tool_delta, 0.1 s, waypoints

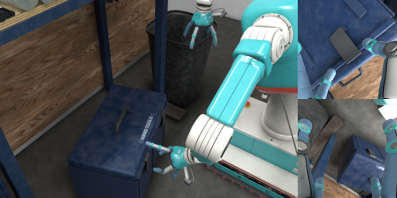R 215 653 1120, 0 100 0, -58 0 -82, 126, tips 0 -73 123, 72 0 123, 0 72 123, -72 0 123. L 37 920 686, -79 57 25, -30 0 -95, 64, tips 0 39 123, 96 0 109, 0 -38 123, -96 0 109. Camera 1188, 0 66 75, 100 0 0

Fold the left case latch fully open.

R500500499500500500500 L498497514500500500501t500500501i500500500m500500500r500500500
